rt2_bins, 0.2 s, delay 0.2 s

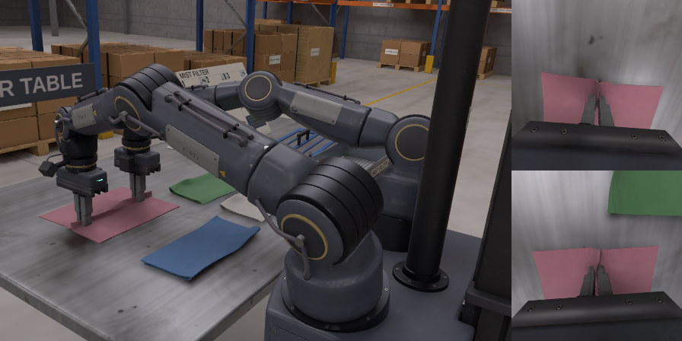R 681 -51 16, 0 0 -100, -100 -4 0, 5. L 674 118 16, 1 0 -100, 100 3 1, 6. Base. Camera -159 743 491, 50 -80 -33, -84 -54 5

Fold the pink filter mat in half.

0 128 128 128 128 128 128 255 129 128 128 128 129 128 255 128 128 128
